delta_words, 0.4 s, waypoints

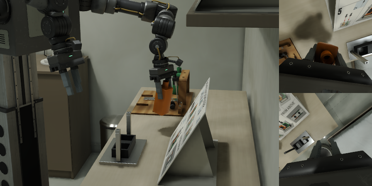R -211 410 1393, 25 95 -18, -58 -1 -82, 30. L 100 567 1843, 12 99 -10, -66 0 -75, 51. Camera 733, 0 29 96, 100 1 0

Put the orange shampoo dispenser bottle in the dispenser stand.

R right 0 L left 61 up 84 near 92 ccw 15 tipright 4 close 10
